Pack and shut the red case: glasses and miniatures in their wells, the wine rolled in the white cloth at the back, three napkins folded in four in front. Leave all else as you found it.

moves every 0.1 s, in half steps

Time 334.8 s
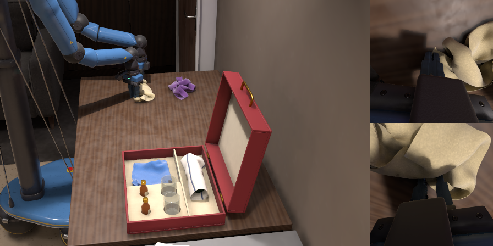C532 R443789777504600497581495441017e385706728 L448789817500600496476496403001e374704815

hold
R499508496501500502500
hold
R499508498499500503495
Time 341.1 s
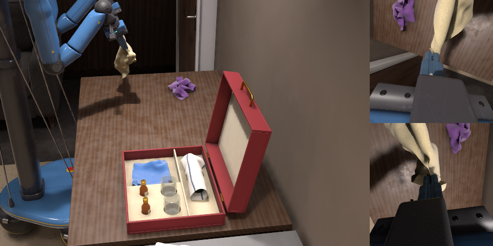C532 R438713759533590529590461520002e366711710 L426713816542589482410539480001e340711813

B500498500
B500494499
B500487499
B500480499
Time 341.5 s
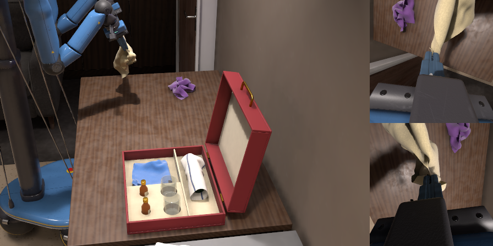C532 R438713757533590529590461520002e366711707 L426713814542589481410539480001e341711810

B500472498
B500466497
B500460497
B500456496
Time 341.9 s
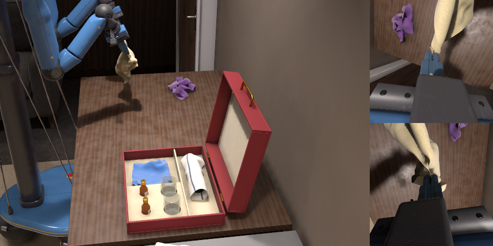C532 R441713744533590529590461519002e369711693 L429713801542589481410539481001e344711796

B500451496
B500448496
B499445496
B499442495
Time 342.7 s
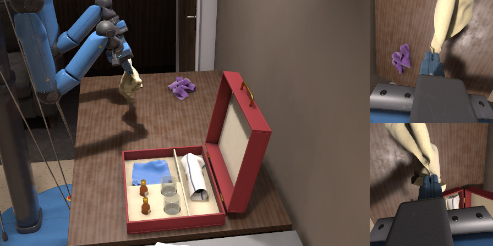C532 R451713690534590528590461517002e377711644 L441713747542589480409539483001e355711748

B500447496
B499450496
B500454496
B500459496
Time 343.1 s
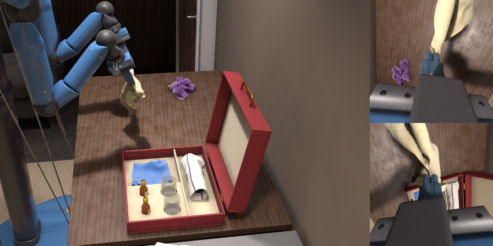C532 R455713667534590528591461515002e381711622 L446713724541589480409539484001e360711726

B500465497
B500471498
B500478498
B500485499
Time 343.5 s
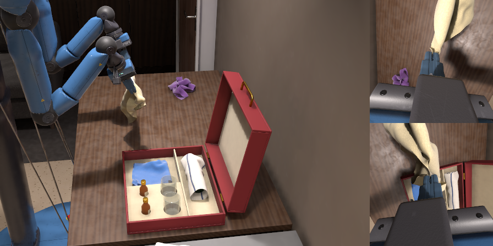C532 R457713653534590528591461515002e382711608 L448713710541589480409539485001e363711712

B500492500
hold
hold
hold
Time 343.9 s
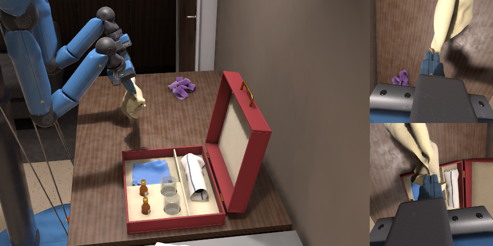C532 R457713651534590527591461515002e383711606 L449713708541589479409539485001e363711710

L500500500
hold
hold
hold
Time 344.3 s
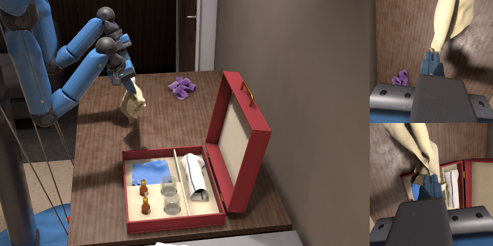C532 R457713651534590527591461515002e383711606 L449713708541589479409539485001e363711710

R518498495502500499500 L517496511502500499500
R538496492503500501500 L533494519503500501500
R548494490503500501500 L541494523504500500500
R545494489503500501500 L540496521504500500500
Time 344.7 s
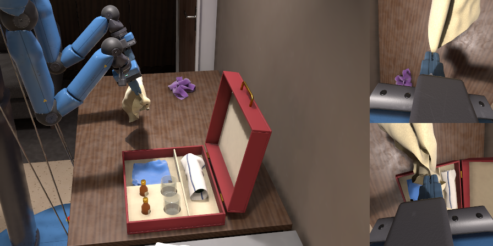C532 R464712650534590529591461514002e388711608 L454712711541589481409539486001e370711712

R527496492 L524496512
hold
R496498500501500497500
L496498500
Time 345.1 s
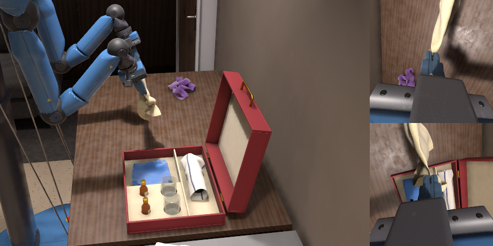C532 R468712649534589530591461514002e390710608 L458712713541589482409539486001e373710712

hold
hold
hold
R503500501
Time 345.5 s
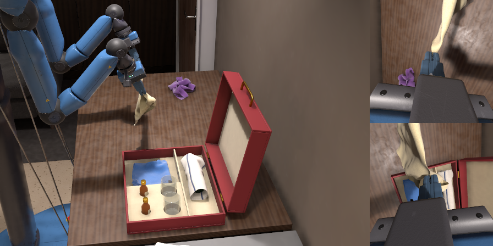C532 R467712649534589530591461514002e390710608 L457712713541589482409539486001e373710712

R503500501 L502500499
L500500500
hold
hold
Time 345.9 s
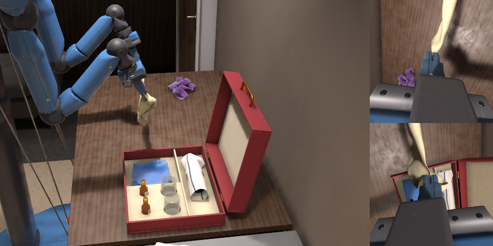C532 R468712649534589530591461514002e390710608 L458712713541589482409539486001e373710712

hold
hold
hold
hold
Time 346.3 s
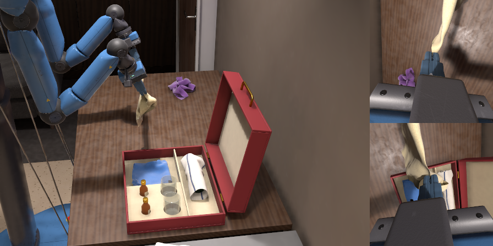C532 R468712649534589530591461514002e390710608 L458712713541589482409539486001e373710712

hold
hold
hold
hold
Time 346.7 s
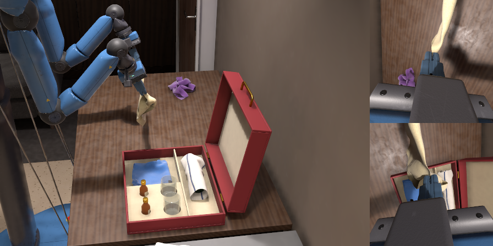C532 R468712649534589530591461514002e390710608 L458712713541589482409539486001e373710712

hold
hold
hold
hold
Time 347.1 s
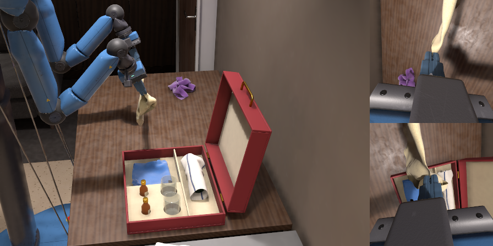C532 R468712649534589530591461514002e390710608 L458712713541589482409539486001e373710712

hold
hold
hold
hold
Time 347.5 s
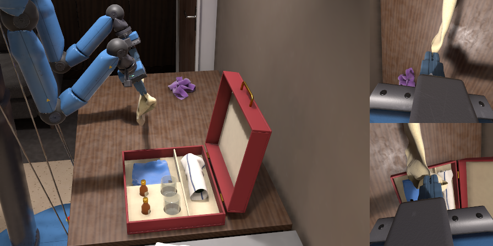C532 R468712649534589530591461514002e390710608 L458712713541589482409539486001e373710712

hold
hold
R508502514 L507502512
R515504528 L515504528
R523506543 L523506543
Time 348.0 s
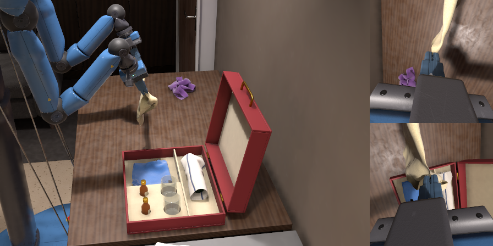C532 R469713652534589530591461514002e392710610 L459712716541589482409539486001e374710713

R528508551 L528508551
R530508555 L532510554
R530508555 L532510554
R527508554 L527510552
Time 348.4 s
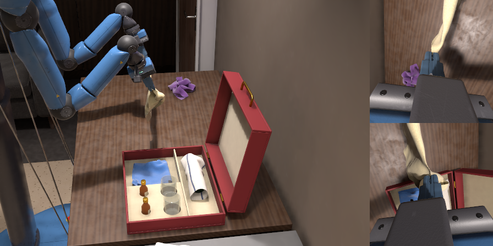C532 R475714662534589530591461514002e398708615 L465714726541589482409539486001e381709717

R521512550500500500500 L521512548
R508522538500500504500 L508522538501500504500
R494534524497500508500 L495534526502498510500
R480546514495500510500 L482544514502498512500
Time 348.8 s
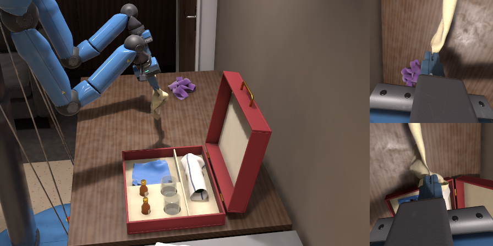C532 R478720672531591528592464514002e401707619 L468720736538591482408535486001e383708720

R470554505494502513500 L470552505503498514500
R463554499494502513500 L463554499503498514500
R462552496494500513500 L462554496501500514500
R461552494494500513500 L461552494501500514500
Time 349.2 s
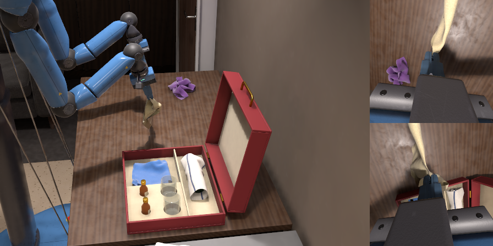C532 R471732673522595524595474515002e397708617 L461732736528595484404526486001e378709717

R461552494494500513500 L461552494501498514500
R460552492494500513500 L460554492501498513500
R460552492496500512500 L460552492502500512500
R460550490496500512500 L460550492502500512500
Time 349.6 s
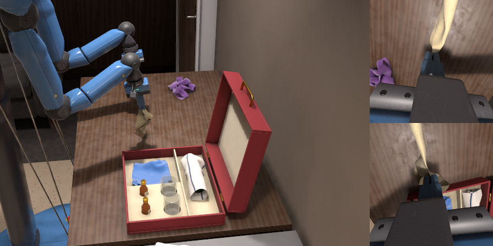C532 R463742671514597520597483515002e392710614 L453742735520597485403517485001e371711714

R460550490495502510500 L460550490502500512500
R458550493494502511500 L460550492502500512500
R461548494495500510500 L460548492502500512500
R469538493497500508500 L467538493501500508500
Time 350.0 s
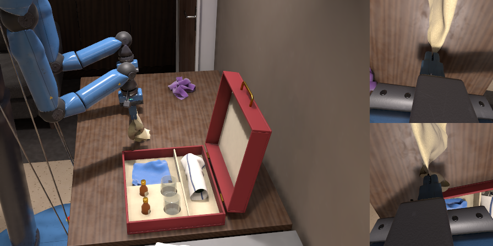C532 R453755669505599516599492515002e388710612 L444755733510599487401508485001e365711712

R479526495498500505500 L479526495502500506500
R490512497 L490512497
R497504499 L497504499
hold
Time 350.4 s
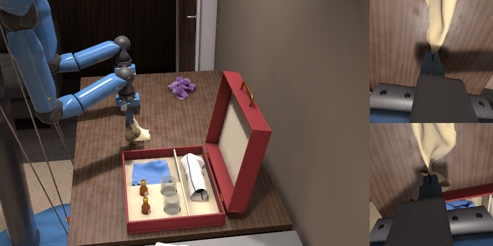C532 R451758669503599515599494515002e386711611 L441758732507599488401505485001e363711711

R500500500498500501500
R500498500
hold
L500498500
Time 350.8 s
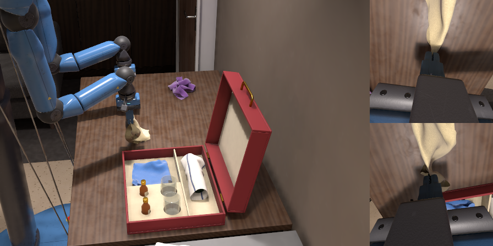C532 R451758669503599514599495515002e387711611 L441758732507599488401505485001e363711711

hold
R497498499 L498498501
L498496501
L497498499
hold
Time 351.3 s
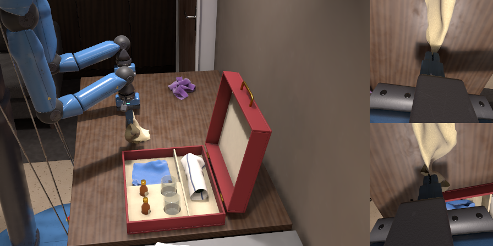C532 R450758668503599514599495515002e386711611 L440758732507599488401505485001e362711711

hold
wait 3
R493506498 L494504500
R486512497 L489510498
R481518496497500499500 L481518496503500501500
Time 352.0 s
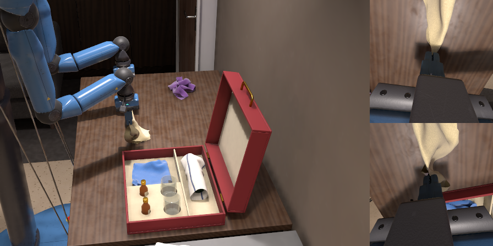C532 R449760668503599514599495515002e385711610 L439759732507599488401505485001e361711710

R479520495496500500500 L477522496504500500500
R481524495496500500500 L479526495504500500500
R486528497497500499500 L486526497504500500500
R493530498497500497500 L495530498506500498500
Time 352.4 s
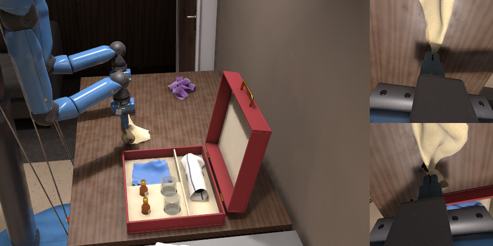C532 R445765667504599511599494515002e383711608 L435765731507599491401505485001e356711709

R500530500496500495500 L502530499507500495500
R502524499496500495500 L502524499
R502516499497500497500 L500516500503498497500
R500508500 L501508502
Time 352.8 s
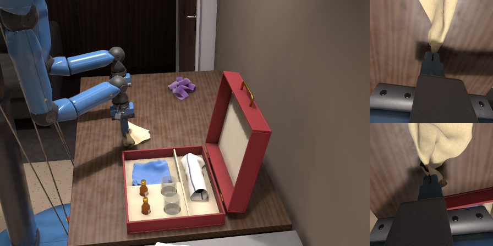C532 R445770667507599508598492515002e382711608 L435770731509599494402509485001e354711708

L500502500500500500500
hold
hold
hold
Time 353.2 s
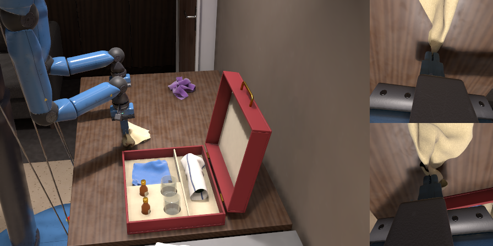C532 R445771667507599508598492515002e382711608 L435771731510599494402509485001e354711708

R496508500 L493506498
R489516498498500501500 L486516497503500501500
R479522495496500501500 L481524495503500503500
R474528495 L476528494501500504500
